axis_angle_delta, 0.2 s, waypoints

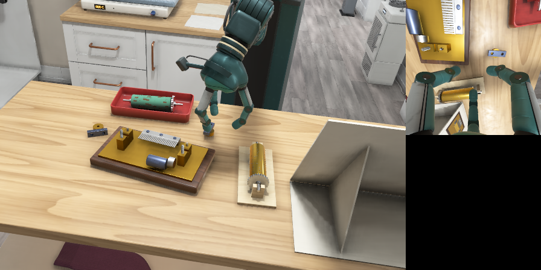R 506 77 97, -1 -1 -100, -93 37 0, 58, tips 0 -37 152, 33 19 152, -32 19 153. Base. Camera 1190 301 576, -75 -29 -59, -40 92 6

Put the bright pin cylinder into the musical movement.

position: 1.9 5.0 -0.6; rotation: 0.05 -0.07 1.00 4.8; gripper: 5.8; thumb: 0.0 0.0 0.0; index: 0.0 0.0 0.0; middle: 0.0 0.0 0.0
base: 0.0 0.0 0.0
